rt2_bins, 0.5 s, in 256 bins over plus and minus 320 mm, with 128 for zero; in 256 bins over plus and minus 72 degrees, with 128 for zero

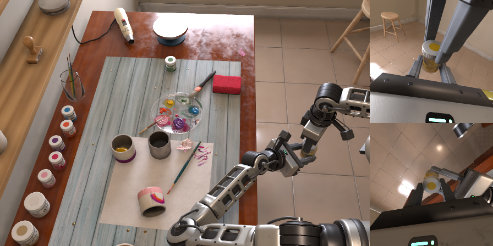R 444 119 162, 0 0 -100, -85 52 0, 42. L 439 121 114, 46 -80 -38, -87 -50 0, 41. Camera -223 395 1138, 59 9 -80, 10 -99 -4

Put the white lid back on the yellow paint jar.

0 128 128 128 128 128 29 181 128 128 128 128 128 128 182
